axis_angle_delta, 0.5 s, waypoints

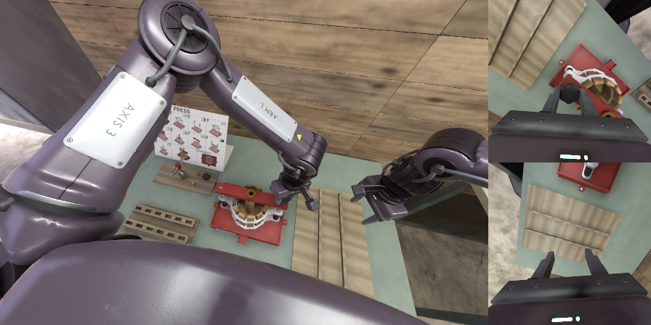R 401 -280 274, 0 0 -100, 92 38 0, 60. L 399 -53 229, 0 0 -100, -56 83 0, 36. Base. Camera 125 17 796, 56 15 -82, 26 -97 0

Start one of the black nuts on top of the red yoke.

right position: 0.1 -0.1 0.0
left position: 0.0 0.0 0.4; rotation: 0.03 0.00 -1.00 5.9; gripper: 2.6
base: 0.0 0.0 0.0
